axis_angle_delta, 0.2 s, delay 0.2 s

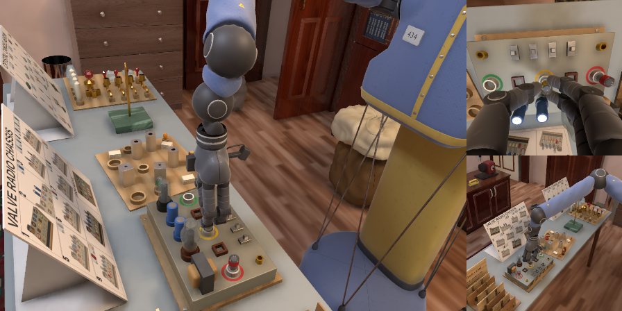R 828 87 104, 1 5 -100, 12 99 5, 7, tips 0 -15 176, 15 14 177, -15 15 178. Base. Camera 1089 617 651, -42 -72 -55, -89 46 8

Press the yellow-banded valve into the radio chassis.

position: -0.1 -0.2 -0.7; rotation: 0.95 -0.31 0.01 2.5; gripper: 0.0; thumb: 0.0 2.8 -1.5; index: 0.0 -2.3 -1.0; middle: 0.0 -2.4 -1.1
base: 0.0 0.0 0.0
